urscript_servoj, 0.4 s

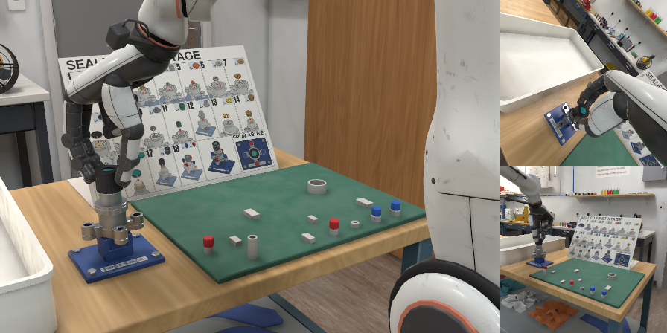R joints 3 3 110 17 43 -56, 621 51 146, -1 1 -100, 92 40 0, 30, tips 21 41 176, 33 92 177, 9 93 177, -15 61 80, -31 59 72. Torso joints 448. Base. Camera -97 340 406, 75 -57 -32, -61 -79 0
servoj([0.0554, 0.0449, 1.9233, 0.2904, 0.7469, -0.9723])
rq_move(199)
set_thumb([0.021, 0.041, 0.176])
set_index([0.033, 0.092, 0.177])
set_middle([0.009, 0.093, 0.177])
set_ring([-0.015, 0.061, 0.080])
set_little([-0.031, 0.059, 0.072])
set_torso([0.448])
set_base([0.000, 0.000, 0.0000])

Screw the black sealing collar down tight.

servoj([-0.0215, -0.0049, 1.9776, -0.0021, 0.6120, -0.3869])
rq_move(227)
set_thumb([0.024, 0.065, 0.169])
set_index([0.032, 0.081, 0.174])
set_middle([0.008, 0.081, 0.173])
set_little([-0.030, 0.059, 0.073])
set_base([0.000, 0.000, -0.0001])
